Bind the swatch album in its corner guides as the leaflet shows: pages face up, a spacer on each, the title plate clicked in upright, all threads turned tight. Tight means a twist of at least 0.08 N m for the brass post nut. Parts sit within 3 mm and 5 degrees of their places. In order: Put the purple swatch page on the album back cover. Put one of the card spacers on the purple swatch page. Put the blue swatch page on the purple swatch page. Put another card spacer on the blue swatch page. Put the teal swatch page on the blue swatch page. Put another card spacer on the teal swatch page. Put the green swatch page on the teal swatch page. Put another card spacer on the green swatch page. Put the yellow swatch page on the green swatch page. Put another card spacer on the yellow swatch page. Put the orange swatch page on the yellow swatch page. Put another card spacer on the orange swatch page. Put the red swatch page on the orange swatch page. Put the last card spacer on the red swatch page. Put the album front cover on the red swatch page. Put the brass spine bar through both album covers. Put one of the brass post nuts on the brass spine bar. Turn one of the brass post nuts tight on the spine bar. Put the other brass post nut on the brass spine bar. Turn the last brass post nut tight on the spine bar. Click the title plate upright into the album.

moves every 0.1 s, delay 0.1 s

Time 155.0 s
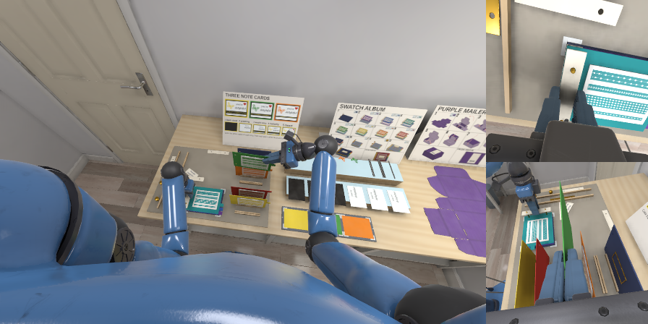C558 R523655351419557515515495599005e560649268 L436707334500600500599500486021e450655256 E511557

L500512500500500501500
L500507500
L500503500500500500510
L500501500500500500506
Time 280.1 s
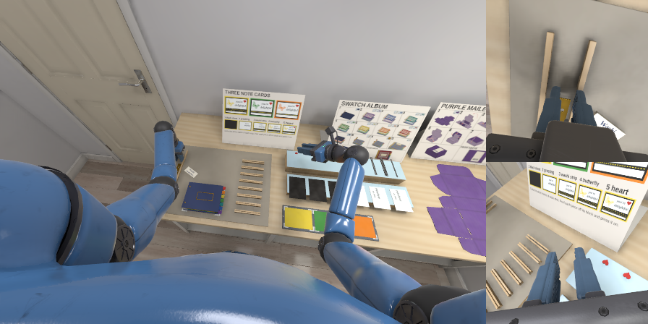C558 R567665374444558559577510563022e569648267 L416706387500600500599500487012e436637310 E511557

L500501501500501500500
L500501500
L500503500500501500500
L500507500
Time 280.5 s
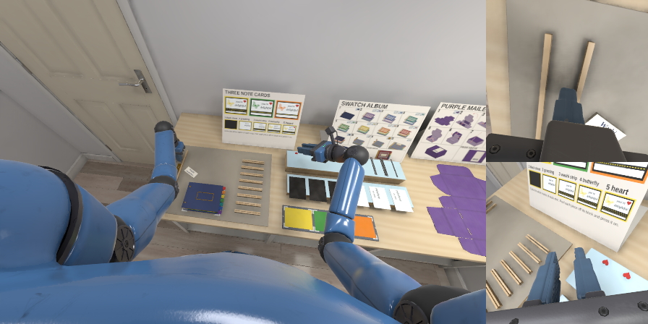C558 R567665374444558559577510563022e569648267 L416707387500600500599500485000e436636310 E511557

L500509500
L500509499
L500506498
L499503493
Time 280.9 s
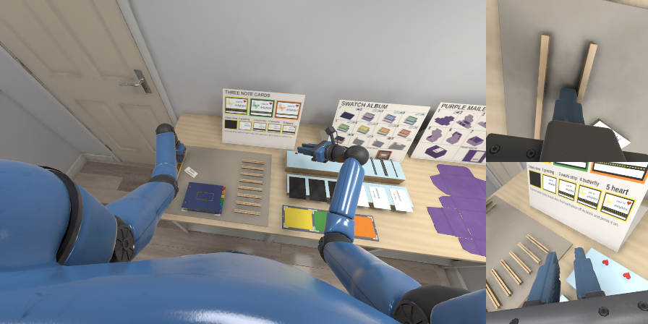C558 R567665374444558559577510563022e569648267 L416711387500600500599500485000e436636311 E511557

L498501488
L497500481
L497500475
L497500473
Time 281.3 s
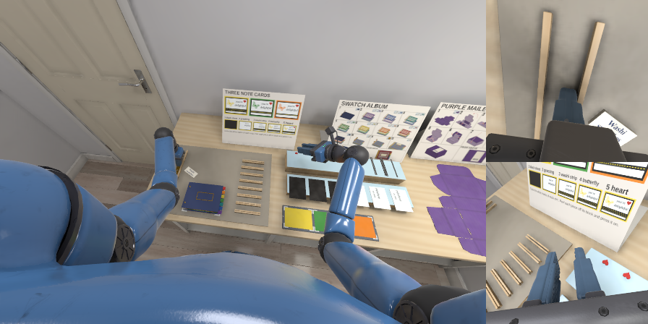C558 R567665374444558559577510563022e569648267 L415711380500600500599500485000e436640306 E511557

L496500473
L496500474
L496501474
L496500474
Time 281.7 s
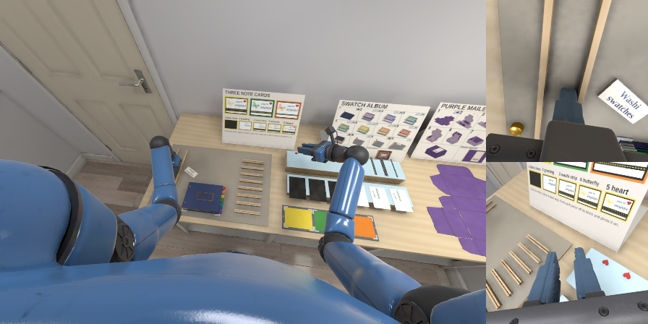C558 R567665374444558559577510563022e569648267 L413711369500600500599500485000e438646294 E511557

L496500473
L496500473
L496500474
L496500475
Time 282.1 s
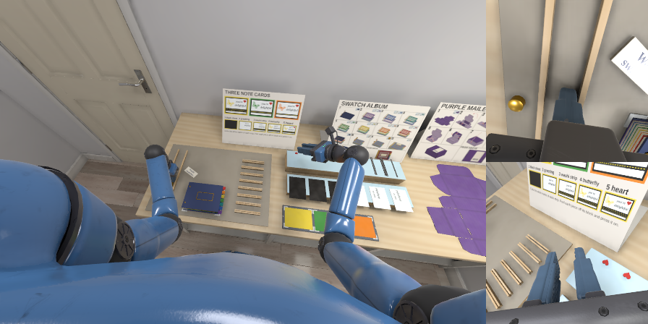C558 R567665374444558559577510563022e569648267 L411711357500600500599500485000e440651283 E511557

L497500477
L498498484
L498496491
L499492495
